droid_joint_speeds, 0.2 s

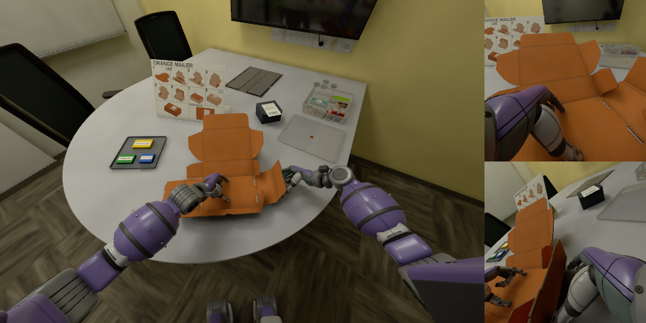R joints 25 35 -13 82 88 -52 10, 447 -184 801, -16 83 -53, 96 1 -28, 71, tips 13 -12 123, 15 105 124, 6 43 74, -10 40 66. L joints 35 29 -48 95 20 -38 59, 459 23 766, 0 -51 -86, -100 2 -1, 52, tips 17 0 125, 15 -91 126, 6 -44 74, -10 -40 66. Torso joints 478. Base. Head -6 52. Camera 135 -7 1361, 61 -6 -79, -11 -99 0

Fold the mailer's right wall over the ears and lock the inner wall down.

[-0.06, -0.11, 0.06, 0.11, 0.14, 0.01, 0.57, 0.26, 0.005, 0.001, 0.002, 0.000, 0.000, 0.000, 0.000, 0.000, 0.000, 0.000, 0.000, 0.000, 0.00, 0.00, 0.00, 0.00, 0.00, 0.00, 0.00, 0.49, 0.000, 0.000, 0.000, -0.004, -0.002, -0.005, 0.000, 0.000, 0.000, 0.000, 0.000, 0.000, 0.000, 0.000, 0.000, 0.00, 0.00, 0.00]
